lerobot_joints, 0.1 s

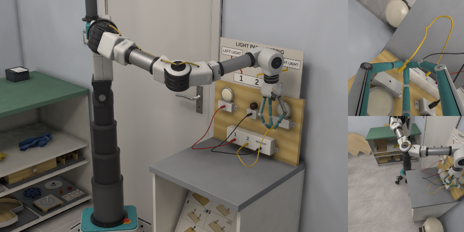R joints 68 42 -55 66 70 -93 -122, 708 -412 190, 10 9 -99, -75 66 -2, 7, tips 0 -14 198, 7 4 198, -6 4 198. Torso joints 500. Base. Camera 101 -2185 927, 10 93 -35, 99 -11 0
{"j1.pos": 68.0, "j2.pos": 42.0, "j3.pos": -54.7, "j4.pos": 65.7, "j5.pos": 69.7, "j6.pos": -93.4, "j7.pos": -122.1, "grip.pos": 4, "thumb_x.pos": 0.0, "thumb_y.pos": -13.9, "thumb_z.pos": 198.4, "index_x.pos": 6.5, "index_y.pos": 4.2, "index_z.pos": 197.6, "middle_x.pos": -6.0, "middle_y.pos": 4.4, "middle_z.pos": 197.6, "t1.pos": 499.9, "forward.pos": 0.0, "left.pos": 0.0, "turn_left.pos": 0.0}

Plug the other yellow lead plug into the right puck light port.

{"j1.pos": 69.1, "j2.pos": 39.7, "j3.pos": -55.5, "j4.pos": 63.2, "j5.pos": 68.5, "j6.pos": -92.7, "j7.pos": -122.2, "grip.pos": 0, "thumb_x.pos": 0.0, "thumb_y.pos": 0.3, "thumb_z.pos": 193.2, "index_x.pos": 3.3, "index_y.pos": -4.8, "index_z.pos": 195.1, "middle_x.pos": -3.7, "middle_y.pos": -6.5, "middle_z.pos": 195.1, "t1.pos": 499.9, "forward.pos": 0.0, "left.pos": 0.0, "turn_left.pos": 0.0}
